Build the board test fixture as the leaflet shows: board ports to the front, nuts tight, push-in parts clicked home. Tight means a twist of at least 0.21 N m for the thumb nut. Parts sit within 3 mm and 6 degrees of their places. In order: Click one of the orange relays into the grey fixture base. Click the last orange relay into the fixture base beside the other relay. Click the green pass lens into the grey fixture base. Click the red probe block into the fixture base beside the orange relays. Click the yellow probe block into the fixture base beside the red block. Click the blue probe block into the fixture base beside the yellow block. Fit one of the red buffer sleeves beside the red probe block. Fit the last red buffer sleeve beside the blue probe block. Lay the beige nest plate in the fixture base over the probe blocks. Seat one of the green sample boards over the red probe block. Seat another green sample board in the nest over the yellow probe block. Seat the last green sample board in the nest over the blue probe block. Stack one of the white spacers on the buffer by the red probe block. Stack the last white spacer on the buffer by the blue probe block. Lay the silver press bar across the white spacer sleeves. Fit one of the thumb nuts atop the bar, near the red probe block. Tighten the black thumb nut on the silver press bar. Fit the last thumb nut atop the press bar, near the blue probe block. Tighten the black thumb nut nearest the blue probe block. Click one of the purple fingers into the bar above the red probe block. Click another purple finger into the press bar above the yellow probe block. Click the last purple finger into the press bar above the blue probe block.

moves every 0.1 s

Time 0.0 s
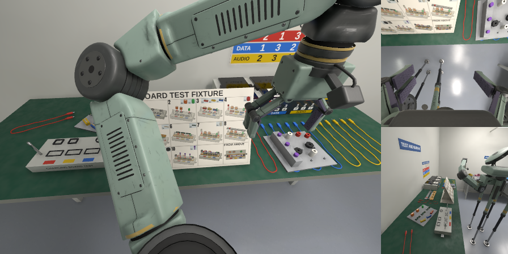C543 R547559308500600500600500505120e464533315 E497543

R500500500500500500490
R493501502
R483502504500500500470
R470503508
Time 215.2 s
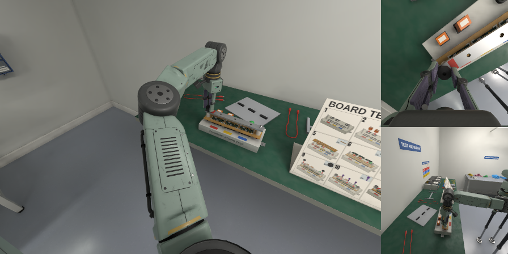C541 R523604405500600500540501408029e480553326 E523541

hold
R500500499500513500500
R500500499500535500500
R500500500500551500500
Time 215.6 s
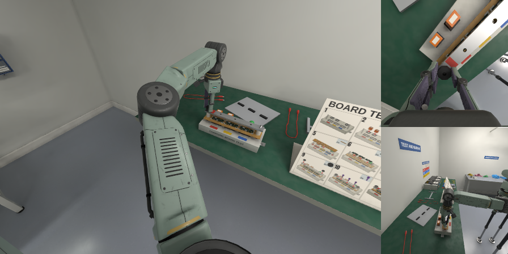C541 R523604405500600501509501400028e480553326 E523541

R500500500500556500500
R500500500500558501500
R500500500500558501500
R500500501500558500500
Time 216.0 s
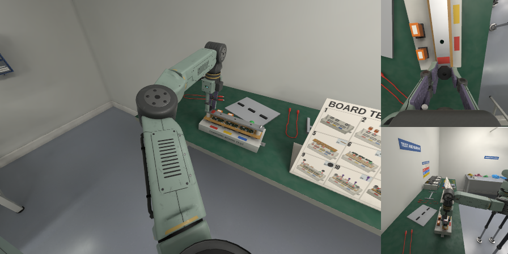C541 R522604405500600500431500427028e479555326 E523541

R500500501500557500500
R501500501500557501500
R501500501500558501500
R501500501500557501500
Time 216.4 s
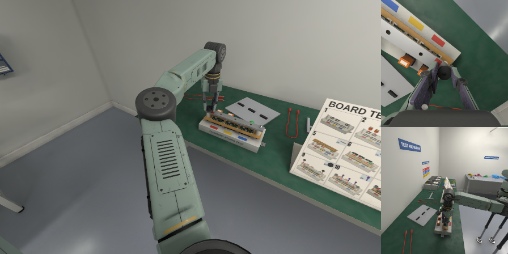C541 R522605405500600500400500503028e479557327 E523541

R501500502500556501500
R502500502500556501500
R502500501500557500500
R502500501500559500500
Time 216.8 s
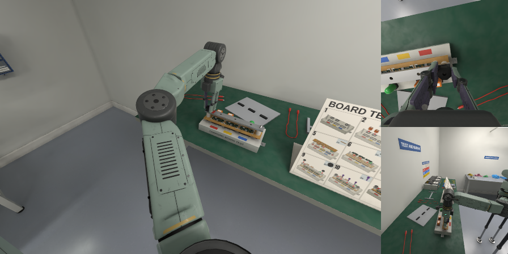C541 R522605405500600500433500575028e479559327 E523541

R502500501500559500500
R503500501500558500500
R503500501500558500500
R503500500500558500500
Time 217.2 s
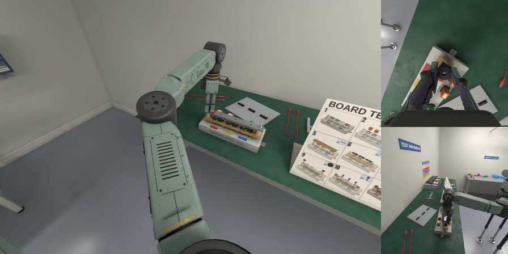C541 R522605405500600500511500599028e479560328 E523541

R503500500500558500500
R503500500500558500500
R503500499500557500500
R503500499500557500500
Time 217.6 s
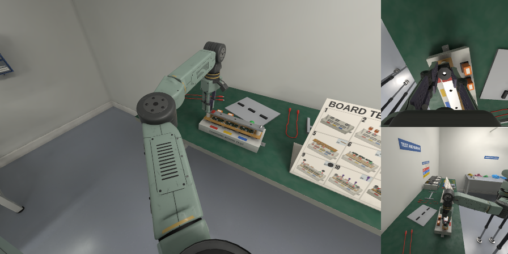C541 R522605405500600500581500559028e479561328 E523541

R502500499500558500500
R502500499500558501500
R502500498500558501500
R502500498500546501500
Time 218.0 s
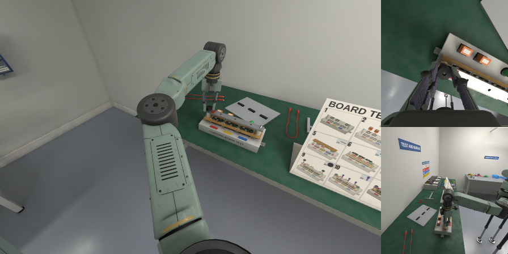C542 R522605405500600500598500480028e479562328 E523541

R501500498500529501500
R501500499500512501510
hold
hold
